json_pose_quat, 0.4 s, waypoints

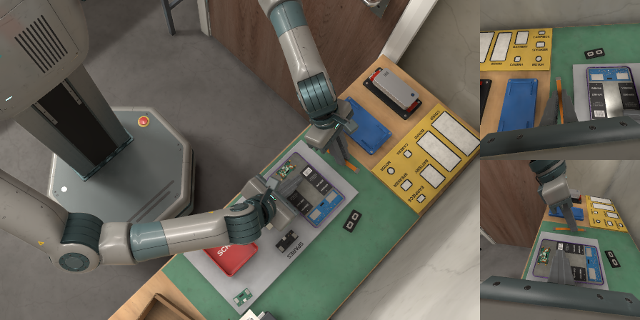R 579 296 44, -1 75 -67, 100 1 0, 0. L 617 433 20, 48 7 -87, 15 -99 0, 11. Base. Camera 693 -11 1179, -21 21 -96, 70 72 0
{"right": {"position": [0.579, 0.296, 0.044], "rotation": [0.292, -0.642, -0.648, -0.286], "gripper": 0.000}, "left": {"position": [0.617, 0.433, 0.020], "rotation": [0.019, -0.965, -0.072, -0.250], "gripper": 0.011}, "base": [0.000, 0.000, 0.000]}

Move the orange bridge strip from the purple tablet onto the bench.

{"right": {"position": [0.581, 0.298, 0.044], "rotation": [0.291, -0.643, -0.648, -0.286]}, "left": {"position": [0.617, 0.433, 0.016], "rotation": [0.020, -0.965, -0.072, -0.251], "gripper": 0.000}}
